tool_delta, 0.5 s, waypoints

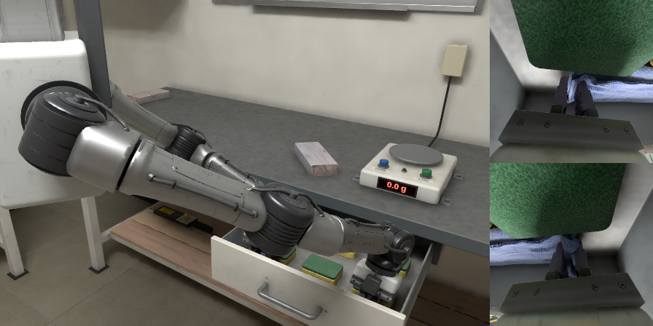R 285 673 714, -26 95 -19, 80 11 -58, 13. L 49 674 875, -9 94 -32, 84 -10 -54, 15. Base. Camera 700, 1 40 92, 100 -1 0

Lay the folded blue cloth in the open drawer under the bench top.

R499506495499500501530 L499493495500500500528 B500500500
